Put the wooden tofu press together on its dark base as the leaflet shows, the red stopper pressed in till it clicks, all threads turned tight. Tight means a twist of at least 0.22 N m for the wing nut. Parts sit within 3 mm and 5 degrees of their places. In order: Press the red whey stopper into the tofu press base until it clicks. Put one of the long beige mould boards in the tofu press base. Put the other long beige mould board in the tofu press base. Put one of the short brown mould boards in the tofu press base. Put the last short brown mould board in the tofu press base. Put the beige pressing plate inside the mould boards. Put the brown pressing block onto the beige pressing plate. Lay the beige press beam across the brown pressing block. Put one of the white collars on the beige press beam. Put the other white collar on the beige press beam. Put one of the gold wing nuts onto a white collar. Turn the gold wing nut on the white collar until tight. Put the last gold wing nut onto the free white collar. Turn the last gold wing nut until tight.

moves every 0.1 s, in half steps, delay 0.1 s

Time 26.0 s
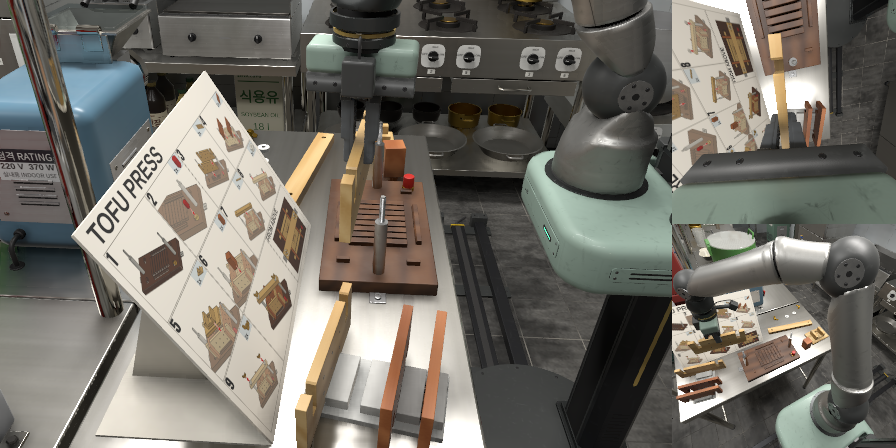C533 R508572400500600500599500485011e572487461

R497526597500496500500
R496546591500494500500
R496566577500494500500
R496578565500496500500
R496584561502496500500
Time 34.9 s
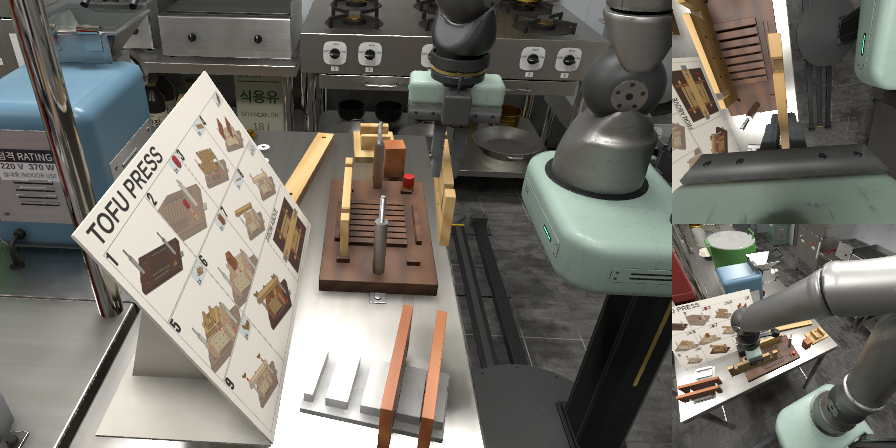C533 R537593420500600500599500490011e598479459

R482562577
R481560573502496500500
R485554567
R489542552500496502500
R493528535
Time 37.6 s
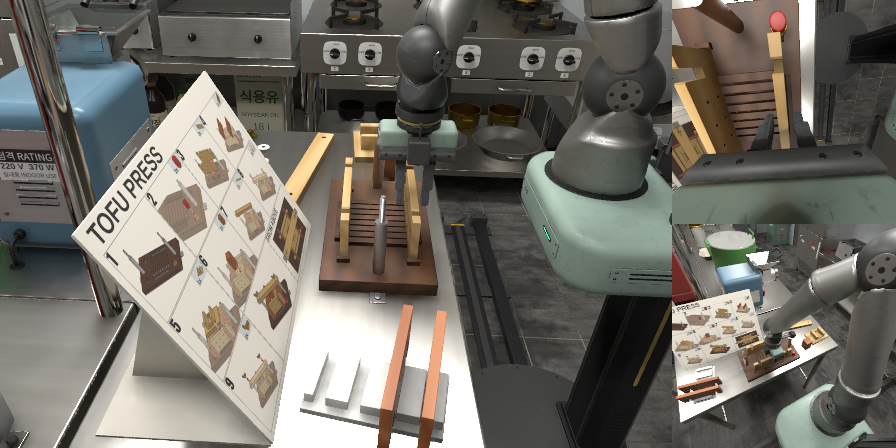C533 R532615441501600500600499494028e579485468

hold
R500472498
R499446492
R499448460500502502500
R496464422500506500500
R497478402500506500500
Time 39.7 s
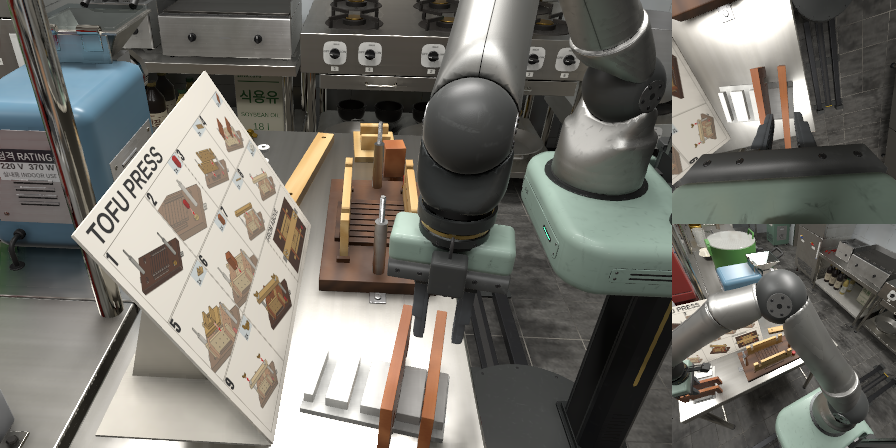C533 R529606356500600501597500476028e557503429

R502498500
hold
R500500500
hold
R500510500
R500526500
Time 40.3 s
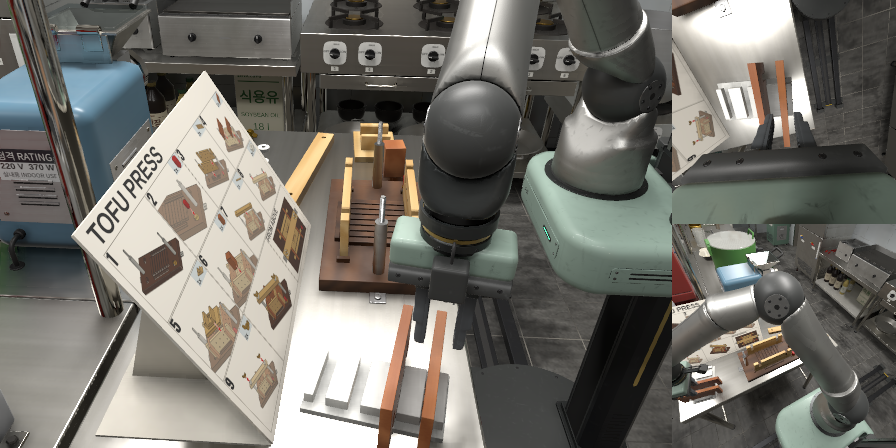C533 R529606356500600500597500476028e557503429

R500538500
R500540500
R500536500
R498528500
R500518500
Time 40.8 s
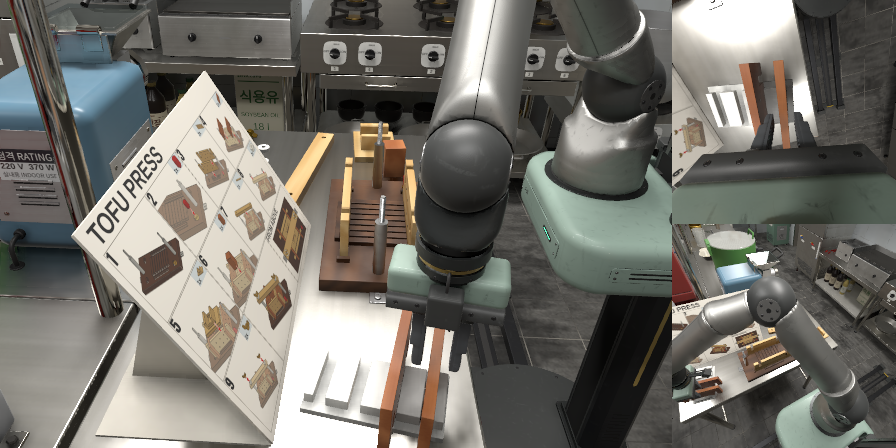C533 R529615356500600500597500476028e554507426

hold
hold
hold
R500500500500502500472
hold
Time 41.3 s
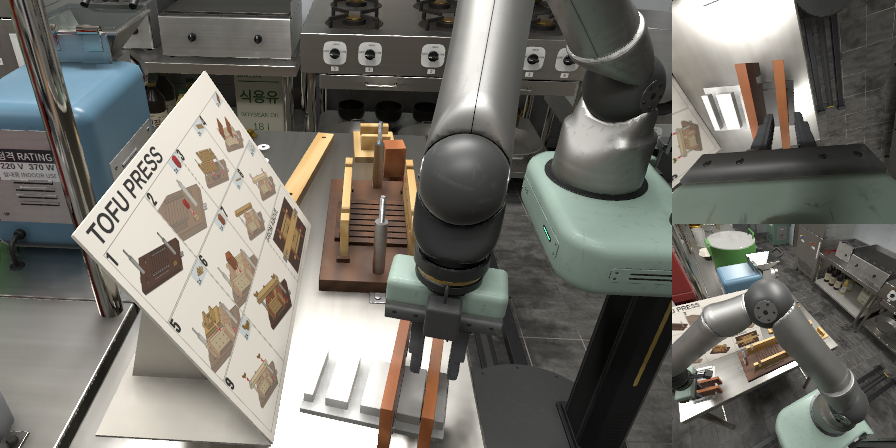C533 R529617356500600500597500475012e554507426

hold
hold
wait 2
R500474502
R503448504500502500500
R507428509500512500500
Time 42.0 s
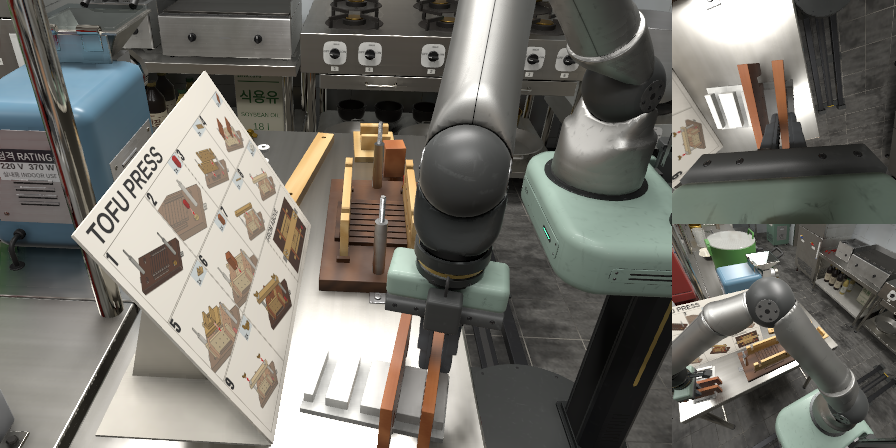C533 R529611356500600500597500474011e556505428

R512420517500524500500
R517412524500530500500
R520408526500534500500
R518410528500536500500
R516418532500534498500
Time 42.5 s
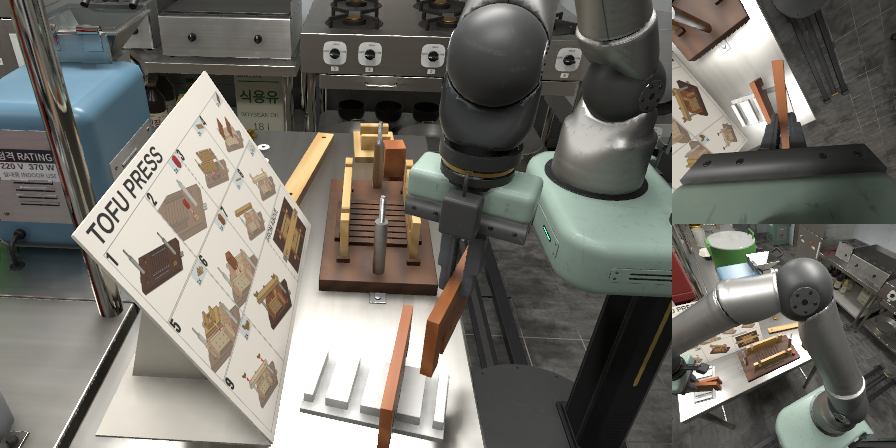C533 R533587362499600500585500448011e570492437

R510434545502534498500
R504450560502536500500
R496472575500536500500
R489488586500534500500
R484496593502534498500
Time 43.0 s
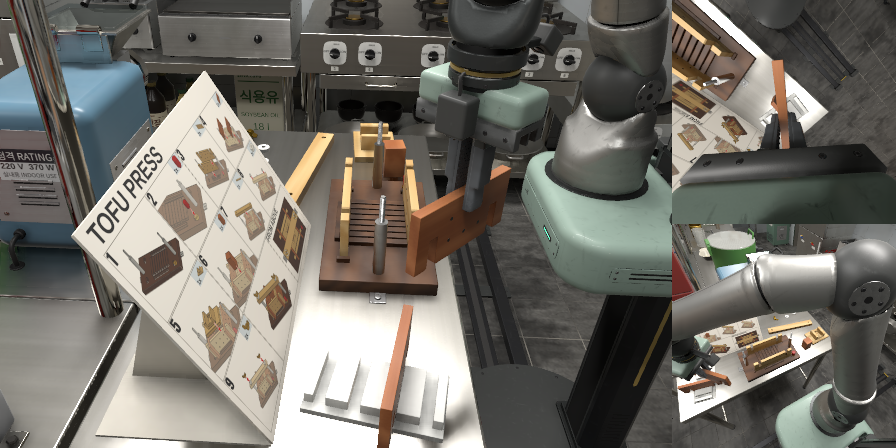C533 R534576380500600500563500423011e585483448

R484498597502536500500
R484500597500536500500
R484500595500534500500
R482504593502534500500
R479512587502536500500
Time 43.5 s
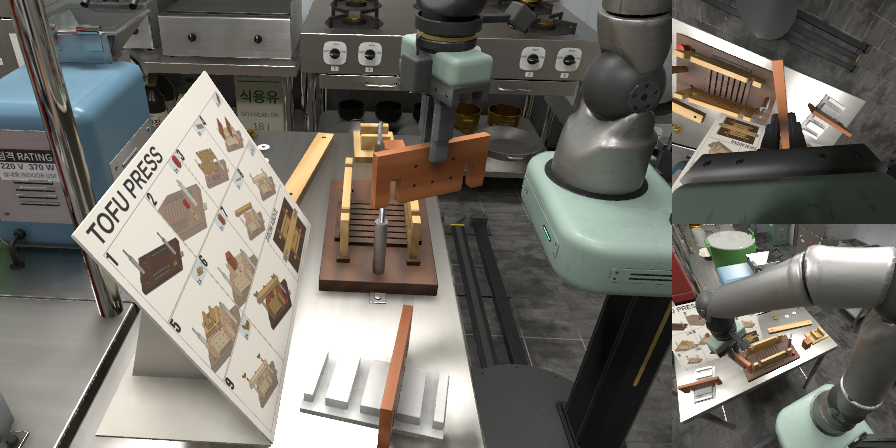C533 R530576407500600500534500406011e596480455

R473528574500536500500
R468542561500534500500
R464556545500532500500
R464562533500530500500
R471554522500524500500
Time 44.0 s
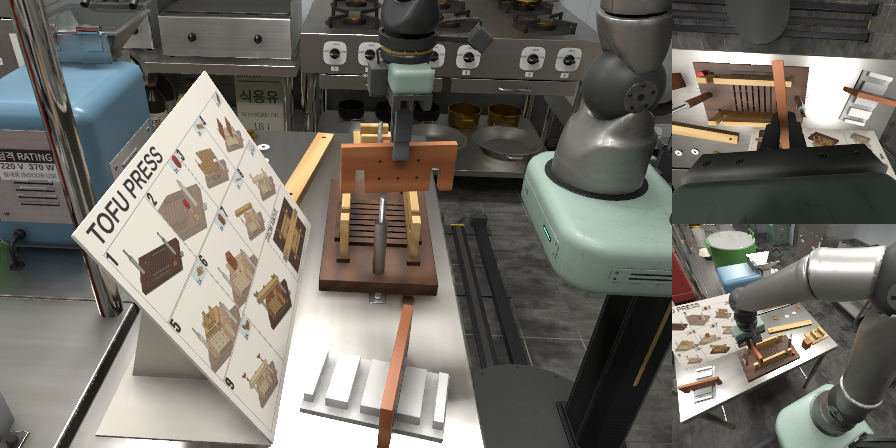C533 R521589422501600500502500400011e589481457

R480536515500516500500
R491516507500508502500
hold
hold
hold
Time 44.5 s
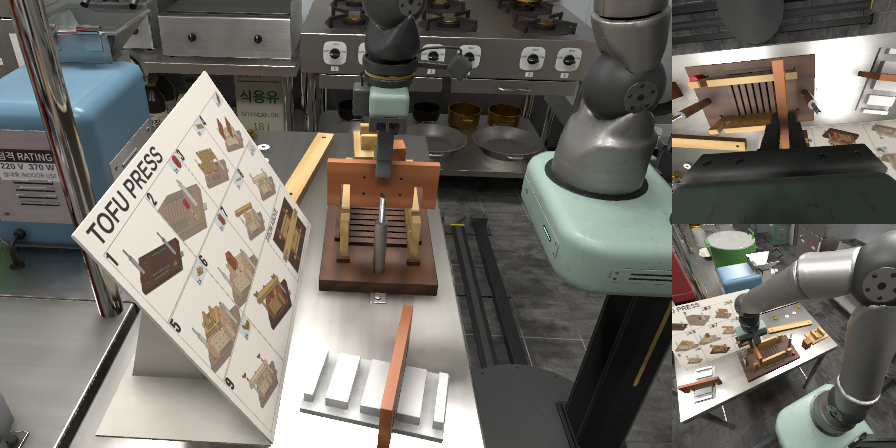C533 R518593424500600500494500400011e585482457

hold
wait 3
R500508498
R500514498500500502500
R500516500
R500520500
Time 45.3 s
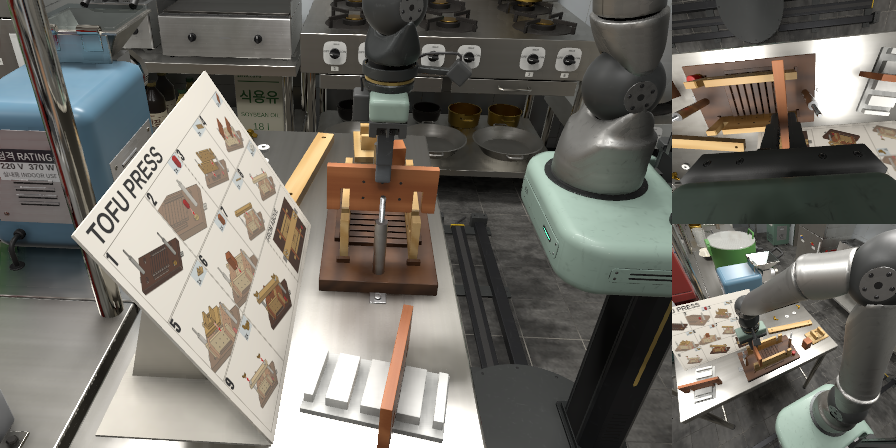C533 R518596424499600500494500400011e584483456

R500536500
R500550500
R500542500
R500530500
R500536500
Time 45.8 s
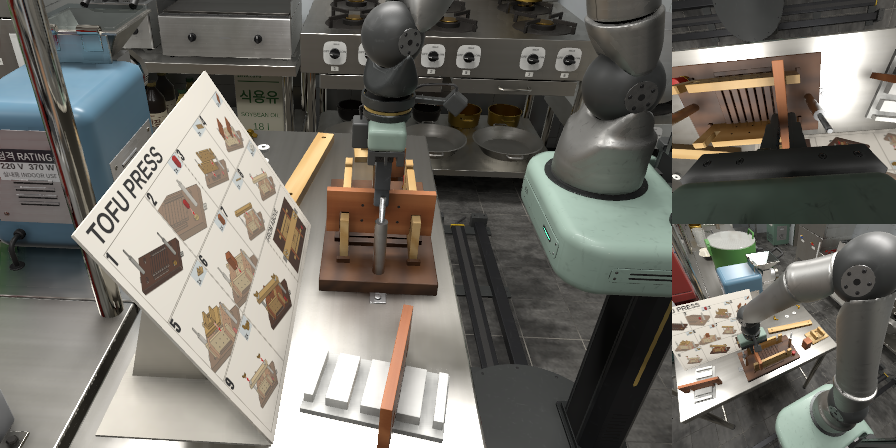C533 R518606424499600500494500400011e577485455

R500546500
R500536500
R500518502
R500506502
hold
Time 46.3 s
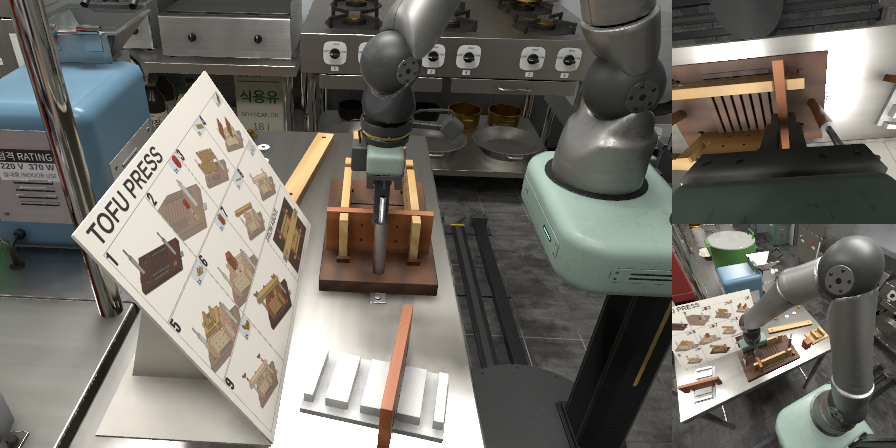C533 R518613424500600499494499400011e572488454

hold
R500504502500500502517
hold
hold
R502498500500500500500
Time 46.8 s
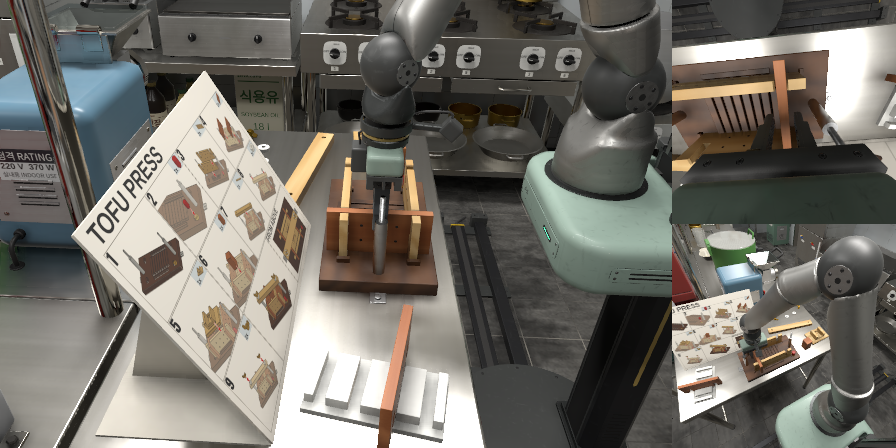C533 R518614424499600500494499400028e571488454

hold
R500500500
hold
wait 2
R500474500
R504448499500496500500
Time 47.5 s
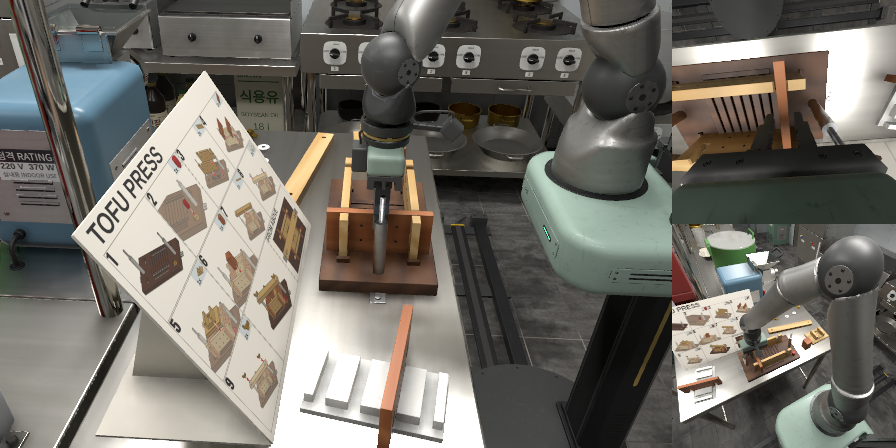C533 R518612424499600500494499400028e573487455

R522436499500486500500
R538440495500474500500
R538454483500468500500
R528472466500466500500
R515486448500466498500
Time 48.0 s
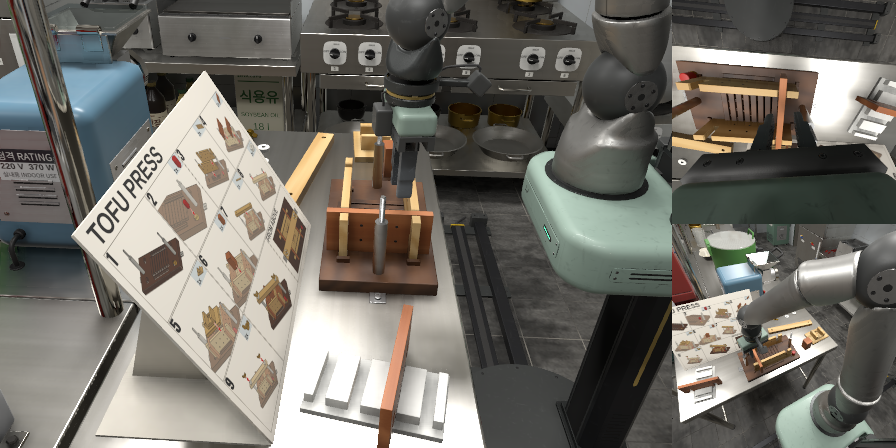C533 R526598420499600499518499402028e587482456

R510492436500464498500
R505496429500464500500
R502500425500466500500e466512486
R502500425500466500500
R501500427500466500500
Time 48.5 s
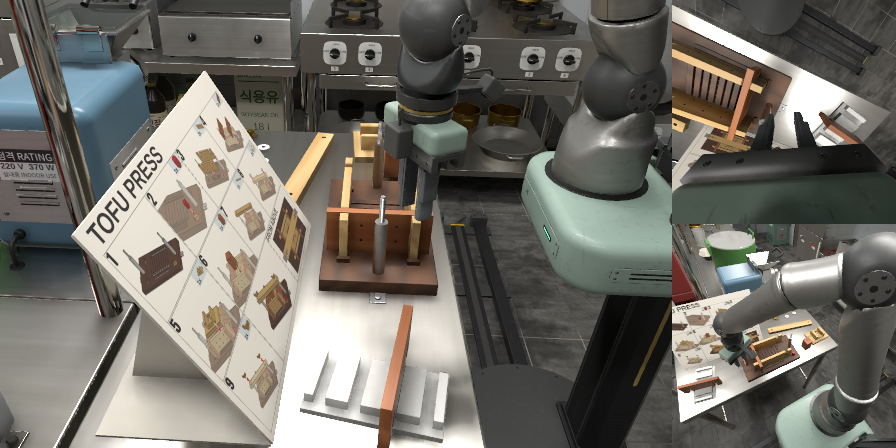C533 R527597401500600499550500413028e580484452

R502500425500466500500
R502502425500464500500
R500500425500464500500
R500500425500466500500
R499504428500466500500
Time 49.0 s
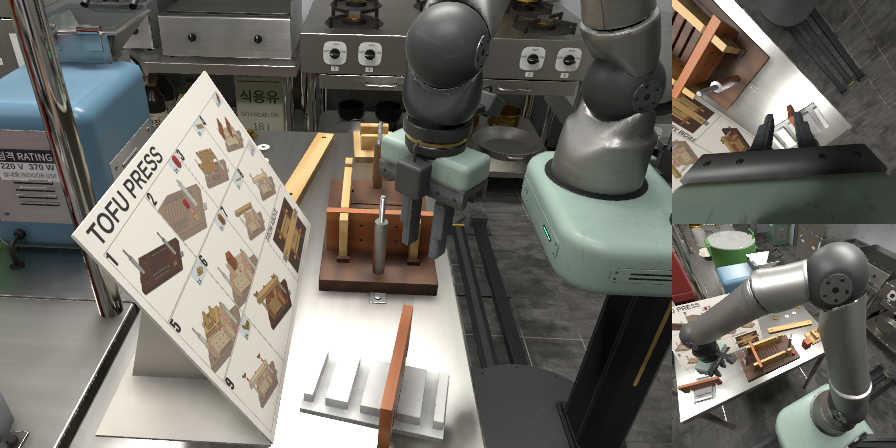C533 R527597380500600500576500435028e570490444

R495506430500466500500
R489512435498466500500
R482520440498466500500
R473528449500466500500
R470532458500470500500
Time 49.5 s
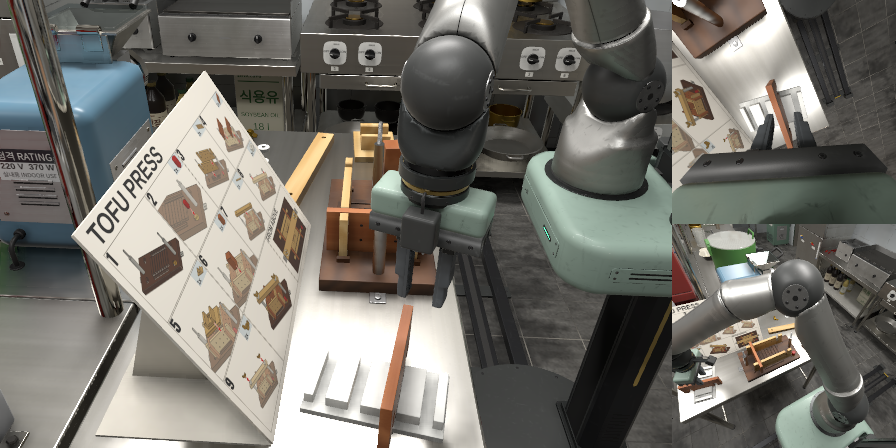C533 R523601363501600500593500463028e559500434

R474526471500476502500
R482518482500484502500
R491510491
R496504499498498500500
hold
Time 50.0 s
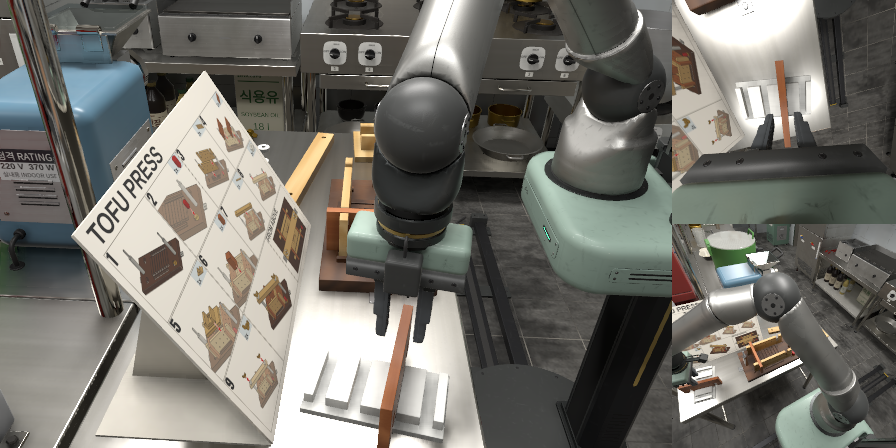C533 R519606358500600500597500475028e554505431

R500498500500500500500
hold
hold
R500518502
R500536502
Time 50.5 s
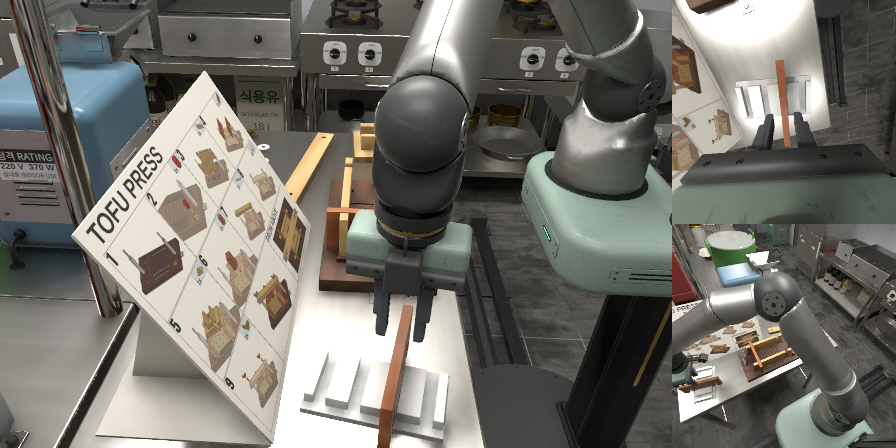C533 R519607359500600500597500475028e553506430

R500542500
R502538500
R502530498
R500524500
hold
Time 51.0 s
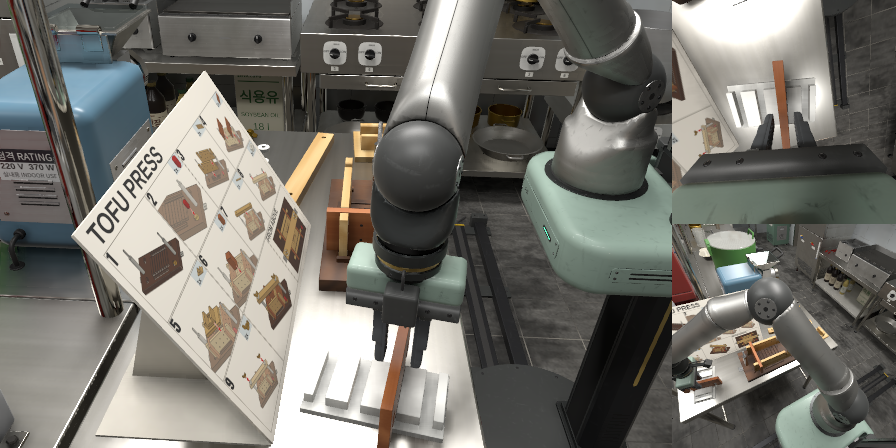C533 R519617358500600500597500475028e551509428

hold
R500500500
hold
R500500500500500500472
hold
hold
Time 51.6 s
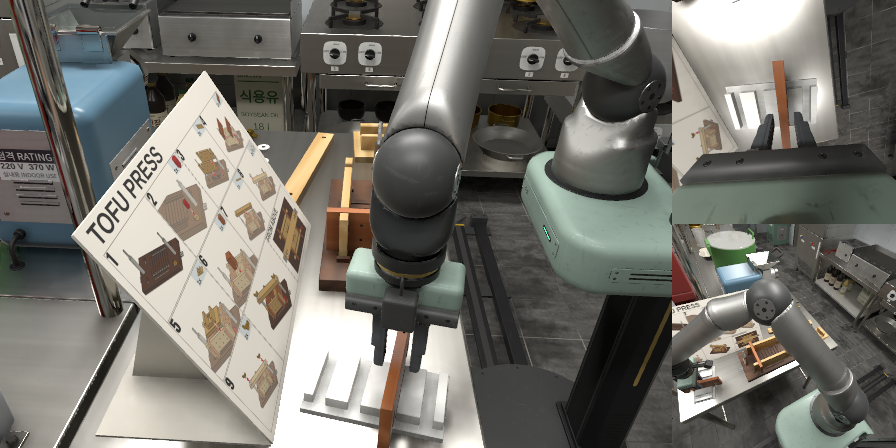C533 R519617358500600500597500475013e551509428

hold
hold
hold
R500474502
R501448506500504500500
R500432528500514500500
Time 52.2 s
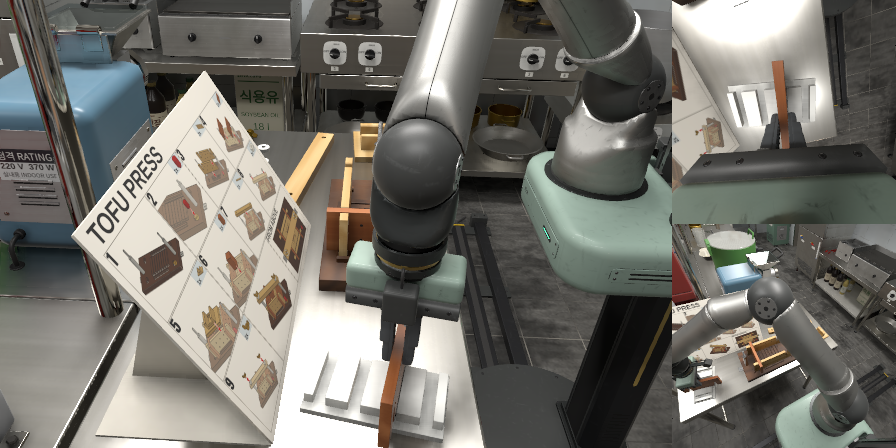C533 R519611359500600500597500474011e553507430

R499428551500524500500
R501426566500530500500
R501426572500534500500
R500426575502534498500e550454556
R500426577502534498500
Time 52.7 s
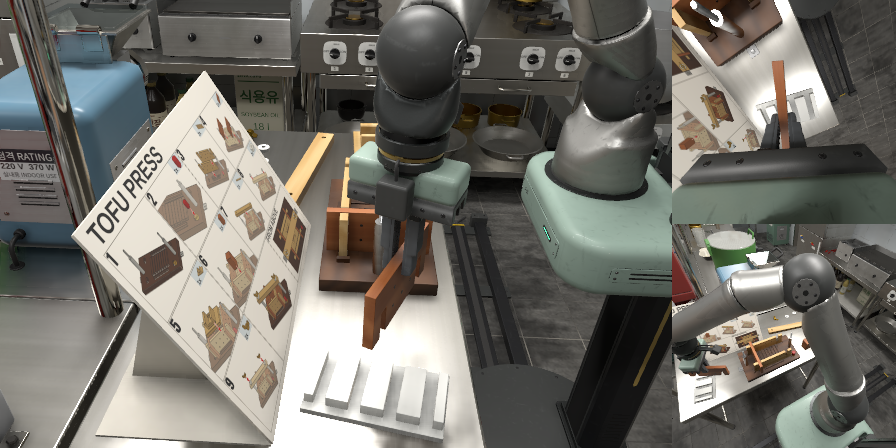C533 R519591377500600500586500448011e566492444

R500430577500536500500
R502436580500536500500
R500454589502536500500
R499472597502536498500
R499486603500534498500
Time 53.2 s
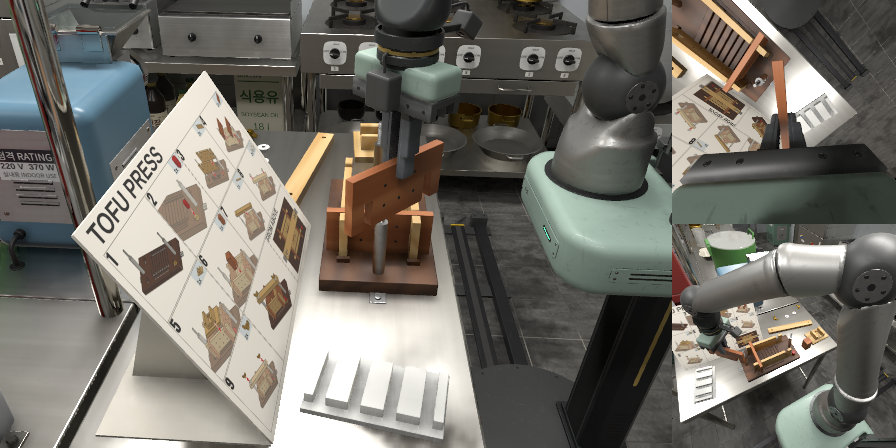C533 R520576400500600500563500422011e584483454

R500496605500534500500
R501504603502534500500
R501510603502536500500
R499520603500536500500
R499532601500534500500
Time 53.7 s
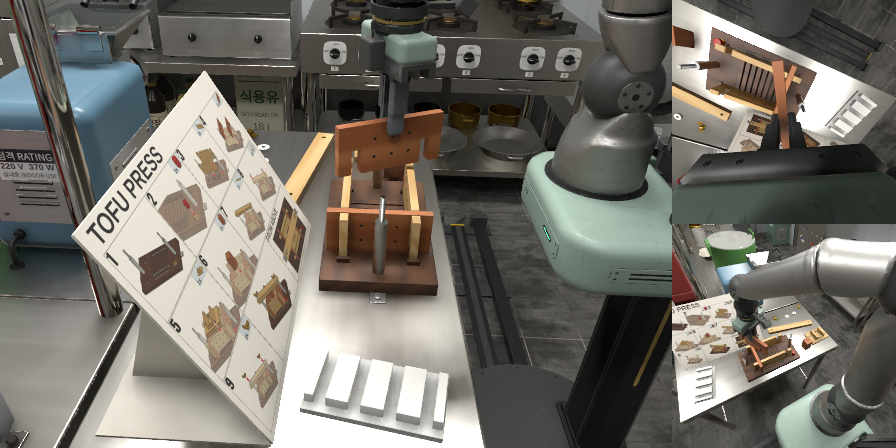C533 R520578429500600500533500406011e596480459

R499540597502534500500
R500546593502534500500
R502546589500534500500
R500542581500530500500
R500532563500524500500
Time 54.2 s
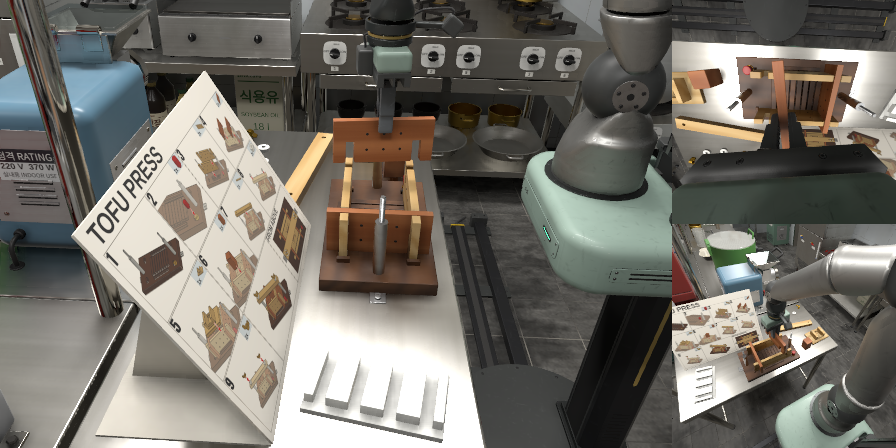C533 R520590455500600500502500400011e594480463

R500522542502516500500
R501510522502508500500
hold
R500500500
hold
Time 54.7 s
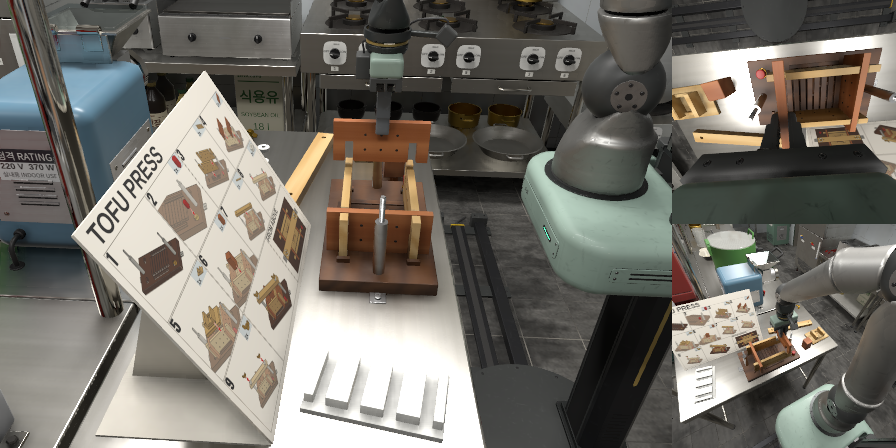C533 R520593460500600500494500400011e593480464

hold
hold
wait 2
R500506500500500502500
R500512500
R500516500
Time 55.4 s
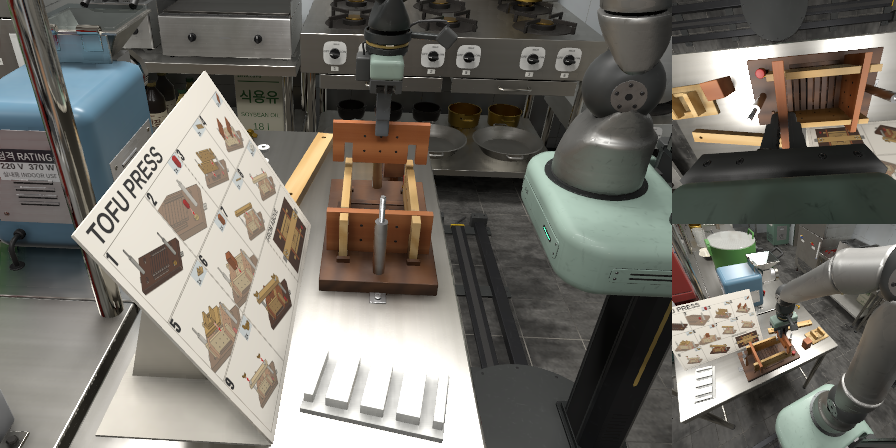C533 R520595460500600500494500400011e592480464

R500520500
R500536500
R500548500
R500542500
R500530500
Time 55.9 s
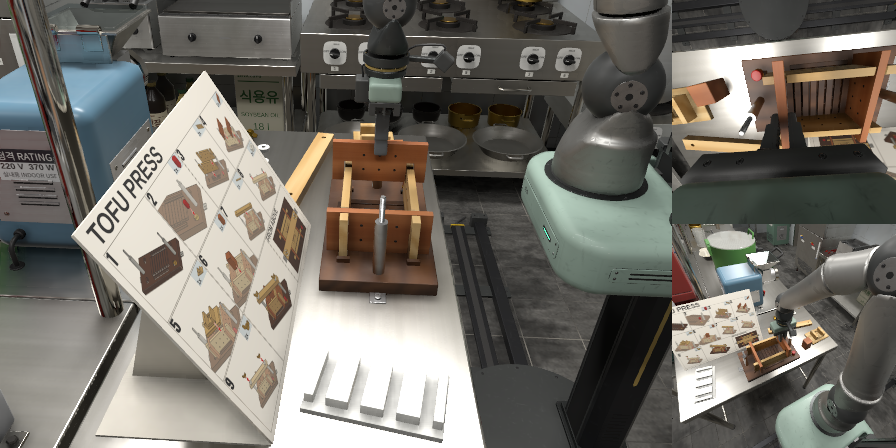C533 R520604460500600500495500400011e585482466

R500536500
R500546500
R500536500
R500518500
R500506500
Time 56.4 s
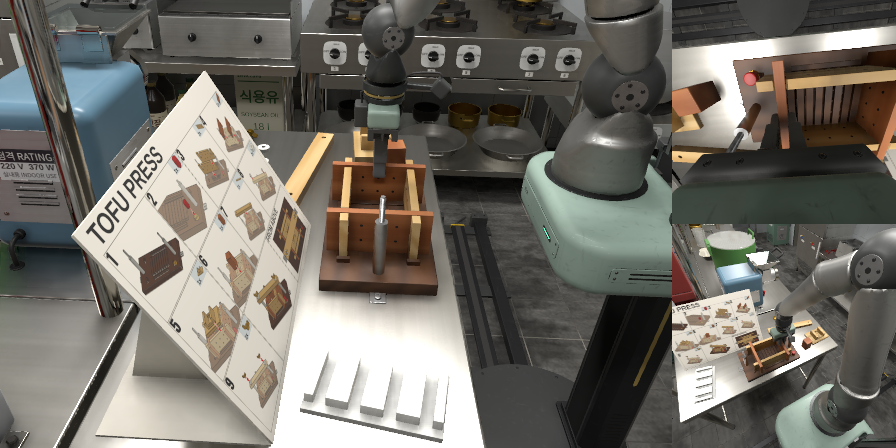C533 R520613460500600500494500400011e578485467

R500502500
hold
hold
R500502500500500500517
hold
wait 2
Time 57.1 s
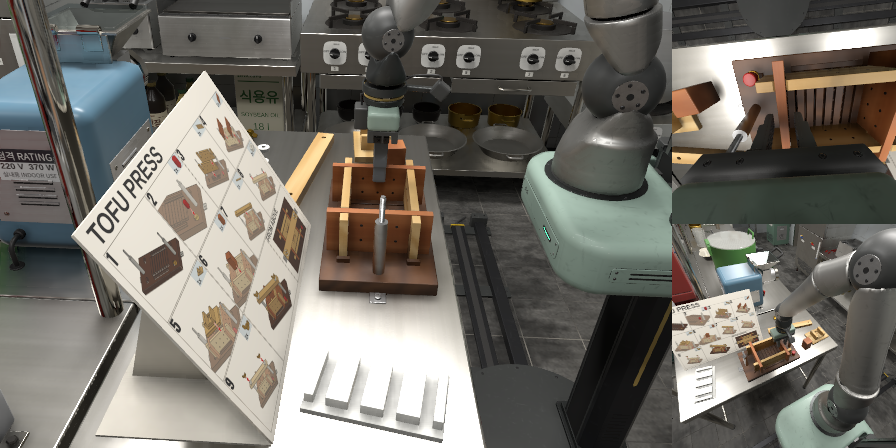C533 R520614460500600500494500400028e578485467

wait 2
R498472500
R490448503500500500505
R468456520
R447478543500498500510
R461492572
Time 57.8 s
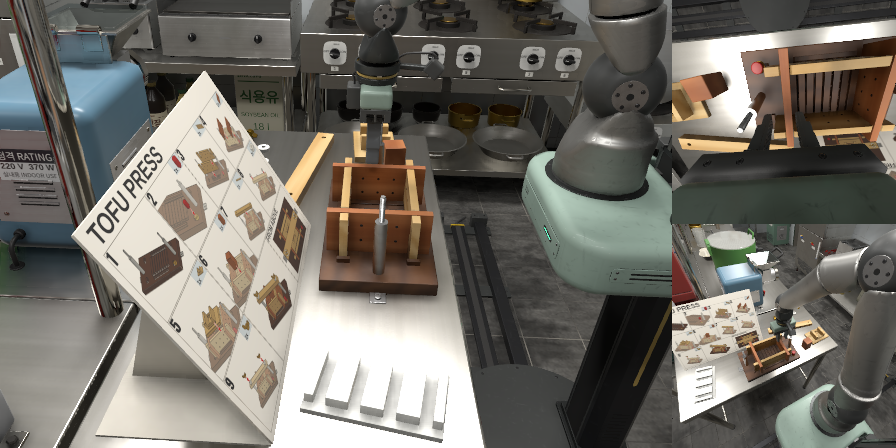C533 R514605465500600500495500400043e580484468

R488496594500498500511
R500498605
R502500605500498500511
R506502604e500506542
R510506604500498500511
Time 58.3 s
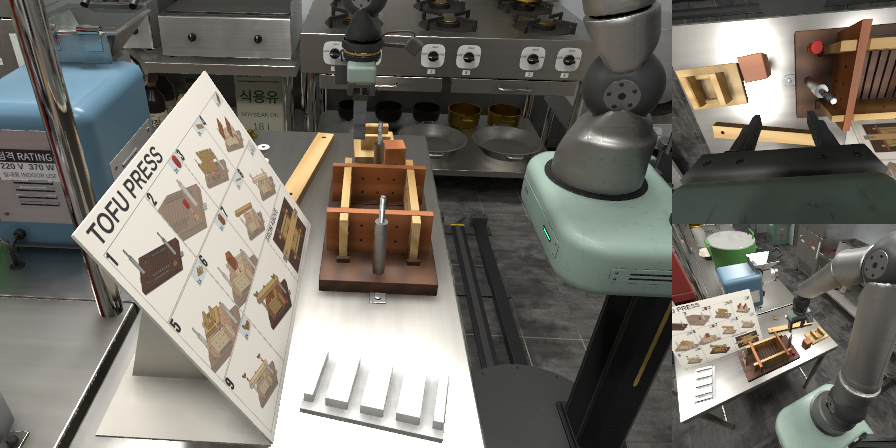C533 R513605493500600500497500400065e579486478

R517516603500496500500
R525522596502498500510
R532528589502498500500
R533530580500498500504
R526526561
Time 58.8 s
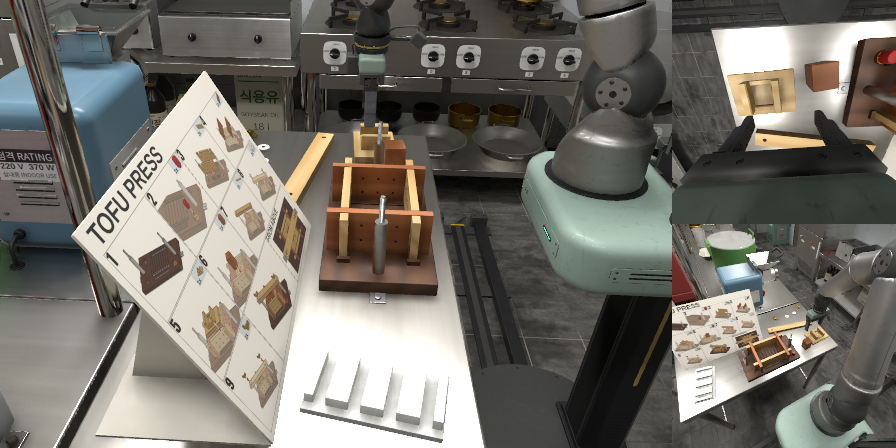C533 R520611519500600500499500400090e578489489

R517518540
R509508519
hold
hold
R500500500
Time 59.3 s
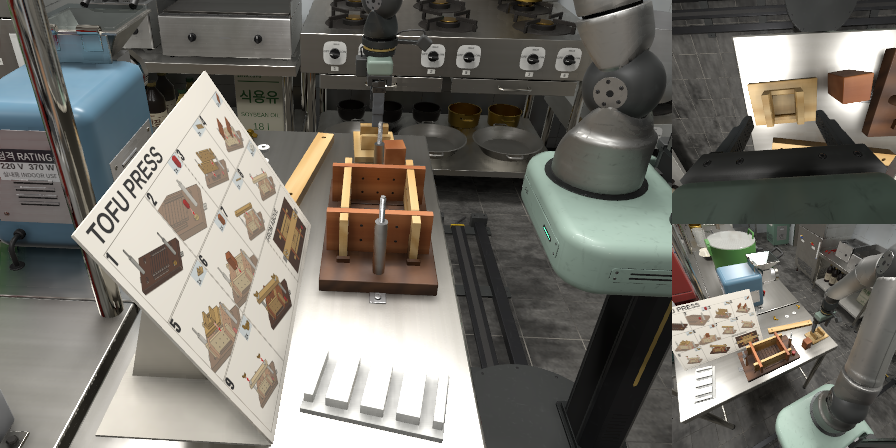C533 R523613524500600500499500400090e577490492

R500504500
R500520500
R502536500500498500500
R502544500
R500542500
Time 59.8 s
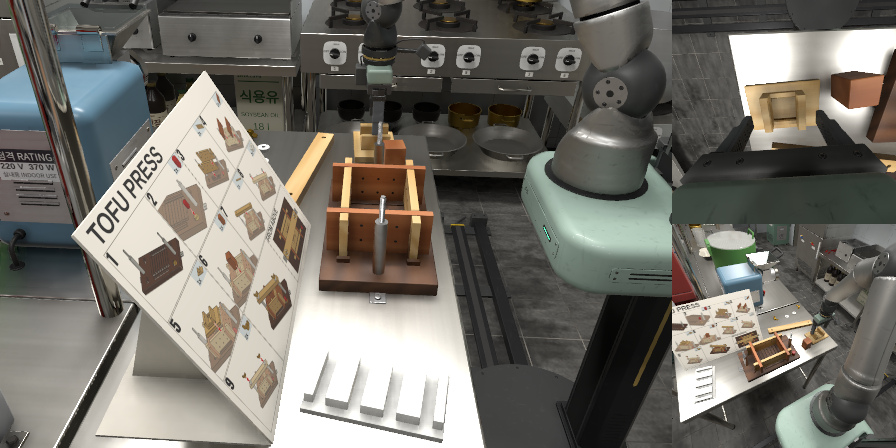C533 R523620524500600500500500400090e574493495

R500536500
R500526500
R500512498
hold
hold
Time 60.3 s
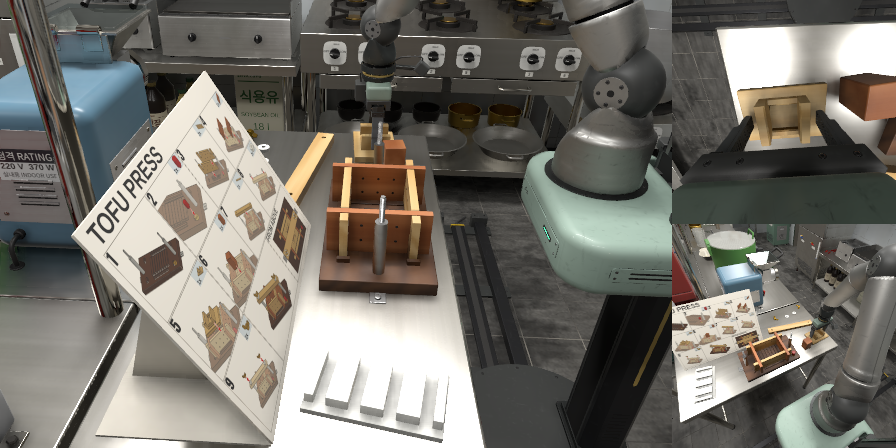C533 R523626524500600500500500400090e571495497

hold
R500500500500500500460
R500500500500500500460
R500500500500500500460
R500500500500500500490
R500500500500500500490
R500500500500500500490
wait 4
R502476502
